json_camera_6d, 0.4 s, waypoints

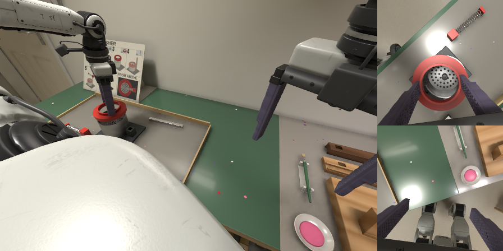R 182 51 264, 0 74 68, 64 52 -57, 128. L -302 -74 586, -11 79 60, -55 -55 63, 81. Base. Camera 493, 0 -74 -67
{"right": {"position": [0.182, 0.051, 0.264], "rotation": [0.771, -0.430, 0.471, 0.637, 0.521, -0.568], "gripper": 0.128}, "left": {"position": [-0.302, -0.074, 0.586], "rotation": [-0.829, 0.259, -0.495, -0.548, -0.555, 0.626], "gripper": 0.081}, "base": [0.000, 0.000, 0.000]}

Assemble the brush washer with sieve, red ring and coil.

{"right": {"position": [0.182, 0.051, 0.264], "rotation": [0.771, -0.430, 0.471, 0.637, 0.520, -0.568], "gripper": 0.128}, "left": {"position": [-0.310, -0.071, 0.597], "rotation": [-0.829, 0.254, -0.498, -0.546, -0.562, 0.621], "gripper": 0.072}, "base": [0.000, 0.000, 0.000]}
